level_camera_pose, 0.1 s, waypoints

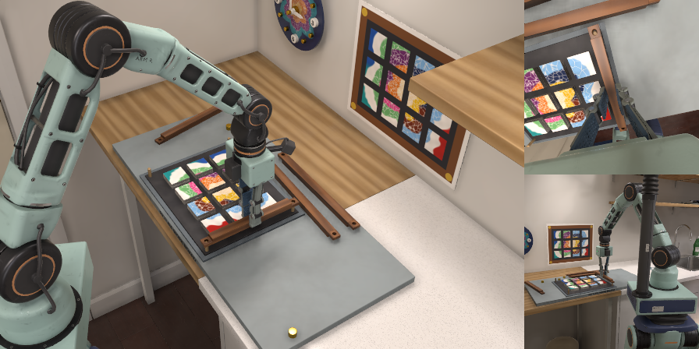R -24 924 937, 0 100 0, 54 0 -84, 19. Base. Camera 1000, 0 65 76, 100 0 0
R494731484500600500554500416019 B500500500

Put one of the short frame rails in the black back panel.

R494733484500600500553500415009
